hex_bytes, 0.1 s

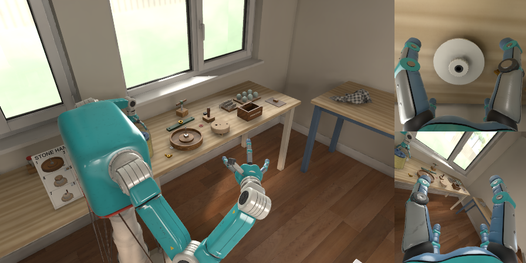R 145 601 724, 5 11 99, 100 7 -6, 126, tips 0 -73 123, 72 0 123, 0 72 123, -72 0 123. L -480 1030 1618, 0 100 0, -10 0 -99, 126, tips 0 85 115, 85 0 116, 0 -85 116, -85 0 116. Base. Camera 1103, -2 55 84, 100 4 0

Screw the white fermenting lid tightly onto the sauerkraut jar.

8008008008008008000008008008008008008008008008008008008007FC7F882E8008008000008007D780C7B9800827800846826847800827800800800
